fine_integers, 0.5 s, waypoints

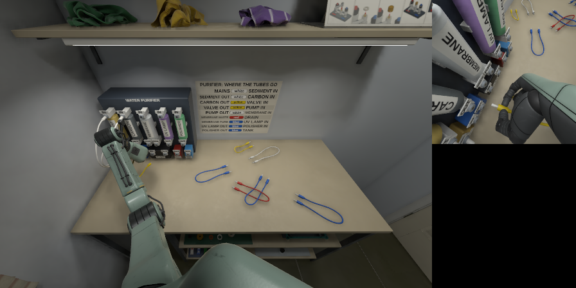R 713 -381 160, 70 -12 -70, -67 -45 -59, 0, tips 23 42 128, 26 67 131, 8 54 76, -14 52 68. Base. Head -63 43. Camera 67 -75 758, 33 -66 -68, -89 -45 0
71284,-38129,16038,-22250,14364,-10201,0,2285,4157,12837,2625,6696,13082,833,5356,7643,-1425,5180,6785,0,0,0,-11079,7491

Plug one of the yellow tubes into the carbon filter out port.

75929,-38825,13872,-19878,15058,-9008,0,2775,6864,11131,3095,4154,11160,832,5366,7549,-1425,5177,6794,6,0,1,-11053,7491
